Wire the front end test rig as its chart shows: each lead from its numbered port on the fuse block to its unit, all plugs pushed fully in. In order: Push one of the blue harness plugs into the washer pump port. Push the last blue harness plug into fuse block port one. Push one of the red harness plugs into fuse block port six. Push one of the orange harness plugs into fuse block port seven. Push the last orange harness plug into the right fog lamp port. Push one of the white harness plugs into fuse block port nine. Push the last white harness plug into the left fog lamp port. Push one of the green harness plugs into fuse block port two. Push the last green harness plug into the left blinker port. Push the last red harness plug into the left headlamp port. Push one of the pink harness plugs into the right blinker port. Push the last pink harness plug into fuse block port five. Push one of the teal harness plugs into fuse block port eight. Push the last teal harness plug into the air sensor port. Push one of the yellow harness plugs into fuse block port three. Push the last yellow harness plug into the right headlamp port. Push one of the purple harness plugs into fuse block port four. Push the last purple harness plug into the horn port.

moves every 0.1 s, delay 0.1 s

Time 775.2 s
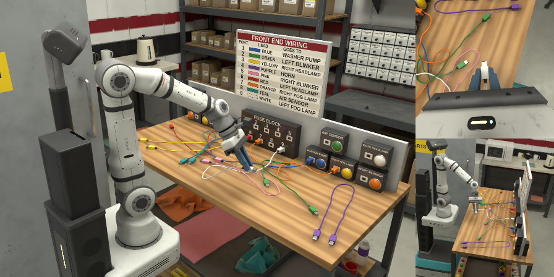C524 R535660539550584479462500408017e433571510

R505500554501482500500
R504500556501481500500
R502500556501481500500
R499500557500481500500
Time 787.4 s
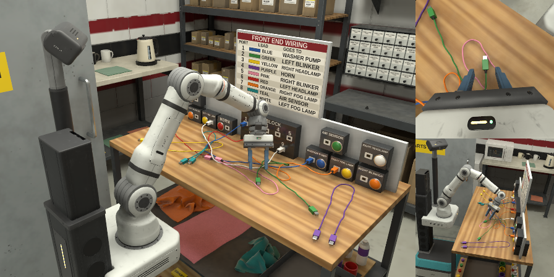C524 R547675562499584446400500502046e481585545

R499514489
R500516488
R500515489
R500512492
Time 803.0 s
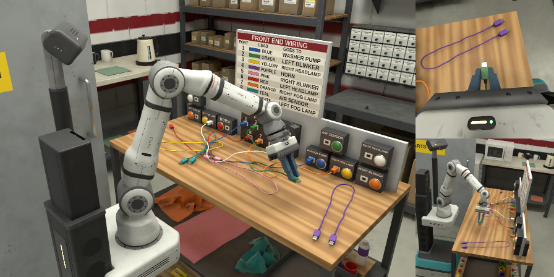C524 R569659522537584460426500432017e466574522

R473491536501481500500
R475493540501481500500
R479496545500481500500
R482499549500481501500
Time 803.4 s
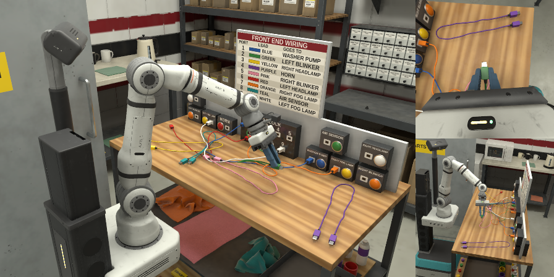C524 R557655537547584472448500414017e451571519

R484501551500481501500
R484501552501481500500
R484501553501481500500
R483501553501481500500
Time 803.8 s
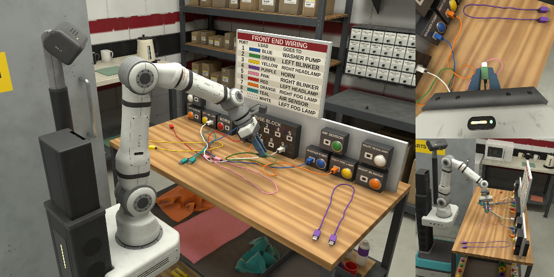C524 R550655558553584485474500403017e447571519

R482502553500481500500
R481502553500481501500
R479503552501481501500
R476503551501480500500
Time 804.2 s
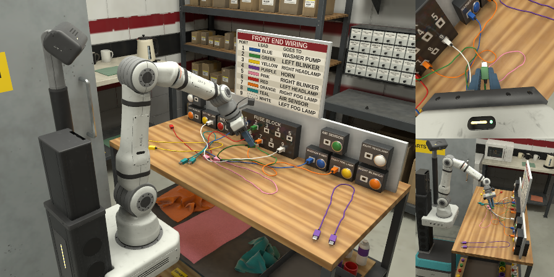C524 R541656580555584500501499400017e447571521

R473503550501480500500
R471503551500481500500
R471503551500481500500
R471503550500481501500
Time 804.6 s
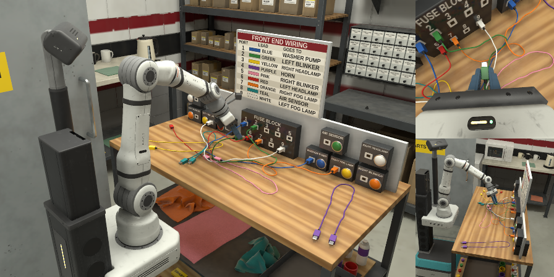C524 R530657601553584516529500404017e447571525

R471503548501482501500
R472504547501485501500
R472505543501488500500
R474505540500490500500
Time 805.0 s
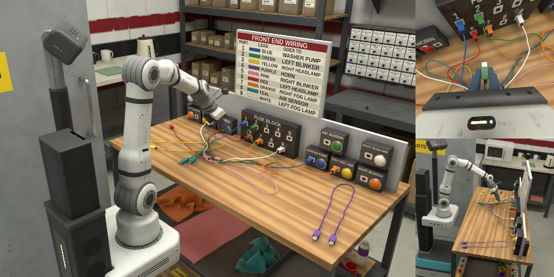C524 R517658621547584528552500415017e448572531

R475504537500492500500
R476505535500494501500
R476505533501495501500
R477504532501495500500
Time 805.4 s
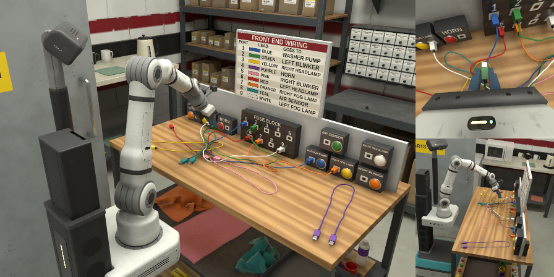C524 R506660637543584533562499422017e449574539

R477504532500495500500
R478505532500496500500
R479506531500497500500
R479506531501497500500
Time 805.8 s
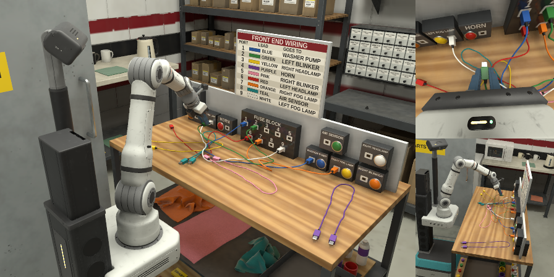C524 R497662651541584536567499426017e449577548

R480506531501497500500
R481506530
R483506529500498500500
R483507529
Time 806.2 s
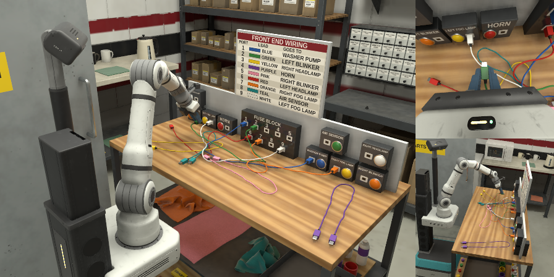C524 R488665664540584538570500428017e448581557

R484508529
R484508529
R484507529
R485507529
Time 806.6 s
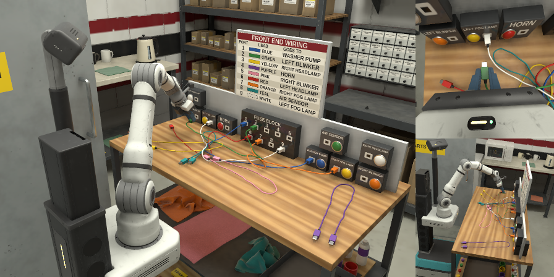C524 R481668676539584538571499429017e446587568

R486508529
R488508529
R492508530501500500500
R497509531
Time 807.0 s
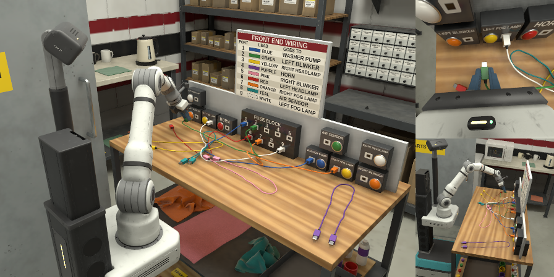C524 R475671688539584538571499429017e444594578

R503511531
R509510528
R512508521
R511505515
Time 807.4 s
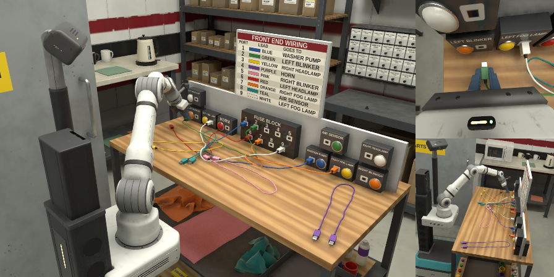C524 R476675701539584538570500429017e445605589

R507503508
hold
hold
hold
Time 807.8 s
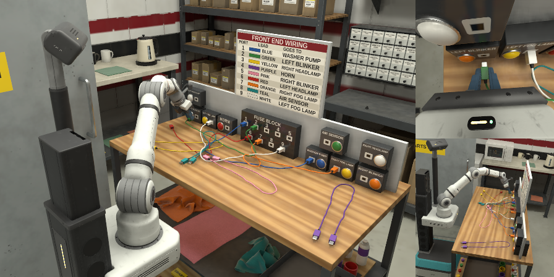C524 R479677705539584539571500429017e446609592

hold
hold
R500499500
R501498501
R503498503
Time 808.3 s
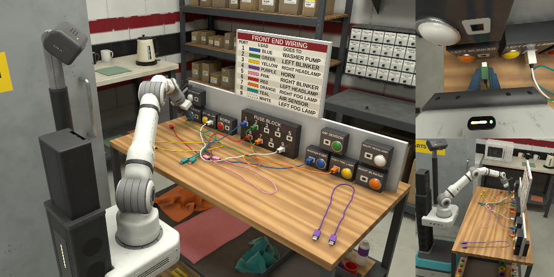C524 R479677705539583539571500429017e446609592

R504498504
R504498504
R503498503
R503499504
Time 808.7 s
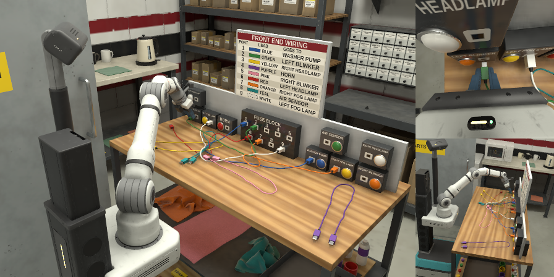C524 R481676707539583539570500429017e447610593

R504500504
R504500504
R504499504
R504500505
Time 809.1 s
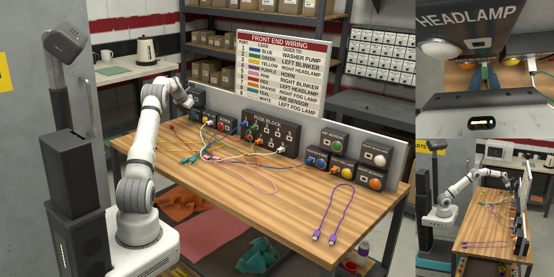C524 R482676708539584538570500429017e448612595

R506499505
R506499505
R506499505
R507499507
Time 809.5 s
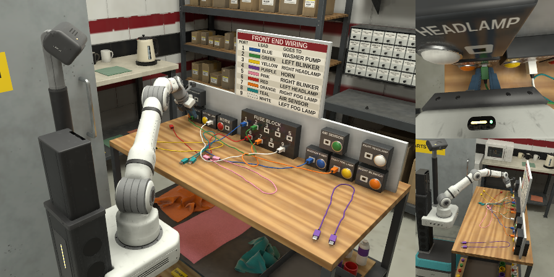C524 R483676709538584538571500429017e449615596

R509499508
R501501501500500500500
R500500500502500499500
hold
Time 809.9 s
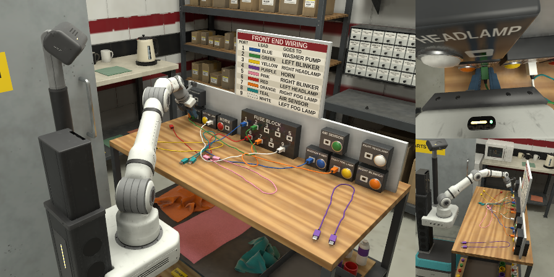C524 R483676710538585537570500429017e449616597

R500500500500500500500
hold
hold
R499499499501500500500
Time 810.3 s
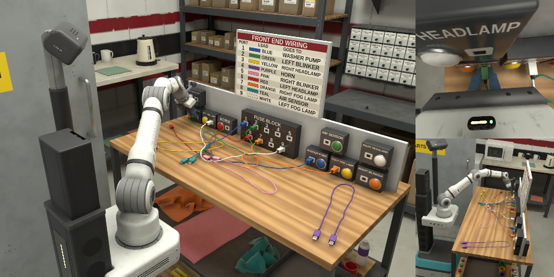C524 R483676710539584538570500429017e449615596

hold
hold
R499499499500500500510
R499499499500500500507
hold
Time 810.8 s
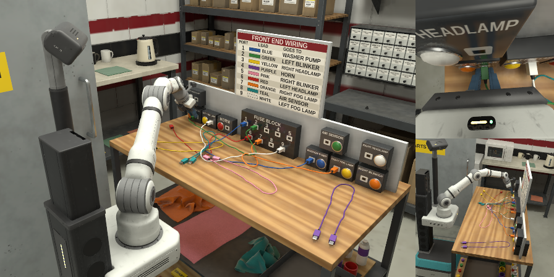C524 R483676710539584539571500429017e449614596

hold
hold
hold
hold
R498500498
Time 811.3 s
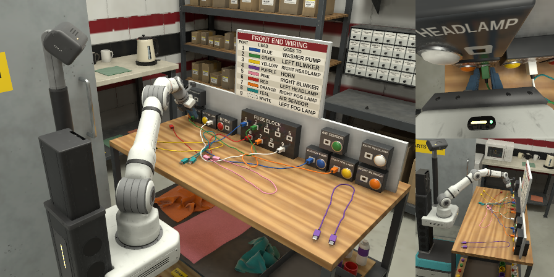C524 R483676709539584539571500429024e449614596

R497500497500500500476
R497499498
hold
hold
